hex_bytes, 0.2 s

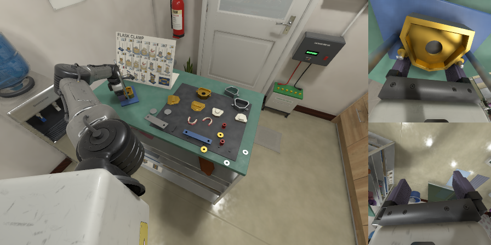R 357 376 -369, 0 100 0, 12 0 -99, 94. L -403 649 718, 0 100 0, 41 0 -91, 76. Base. Head 83 53. Camera 676, 0 80 61, 100 0 0

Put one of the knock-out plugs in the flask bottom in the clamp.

8008008008008008000007AD804768800800800309800800800800800
